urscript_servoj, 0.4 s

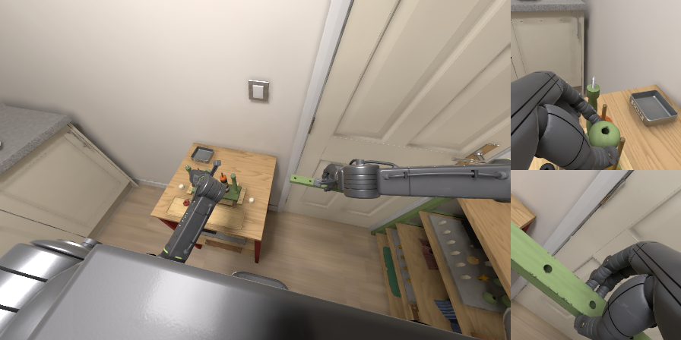R joints 103 46 -128 129 37 -65 103, 458 -154 1097, 0 0 -100, 100 -2 0, 23, tips 12 21 104, 20 57 105, 5 57 105, -8 36 47, -18 35 43. L joints -7 11 -10 116 -37 -78 117, 473 296 1011, 68 0 -73, 0 -100 0, 15, tips 13 -20 104, 12 -57 105, 5 -38 53, -8 -35 47, -18 -35 42. Torso joints 921. Base. Head 12 54. Camera 124 15 1581, 57 12 -81, 21 -98 0
servoj([1.7954, 0.7997, -2.2310, 2.2479, 0.6441, -1.1259, 1.7989]) # right
rq_move(181) # right
set_thumb([0.012, 0.021, 0.104]) # right
set_index([0.020, 0.057, 0.105]) # right
set_middle([0.005, 0.057, 0.105]) # right
set_ring([-0.008, 0.036, 0.047]) # right
set_little([-0.018, 0.035, 0.043]) # right
servoj([-0.1239, 0.1913, -0.1700, 2.0166, -0.6468, -1.3636, 2.0452]) # left
rq_move(208) # left
set_thumb([0.013, -0.020, 0.104]) # left
set_index([0.012, -0.057, 0.105]) # left
set_middle([0.005, -0.038, 0.053]) # left
set_ring([-0.008, -0.035, 0.047]) # left
set_little([-0.018, -0.035, 0.042]) # left
set_torso([0.921])
set_base([0.000, 0.000, 0.0000])
set_head([0.2098, 0.9437])

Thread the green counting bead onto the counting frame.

rq_move(228) # right
set_thumb([0.014, 0.036, 0.100]) # right
set_index([0.018, 0.049, 0.103]) # right
set_middle([0.005, 0.050, 0.103]) # right
servoj([-0.0529, 0.1808, -0.1638, 1.9401, -0.6361, -1.3480, 2.0352]) # left
rq_move(254) # left
set_thumb([0.014, -0.032, 0.102]) # left
set_index([0.014, -0.045, 0.102]) # left
set_ring([-0.009, -0.036, 0.047]) # left
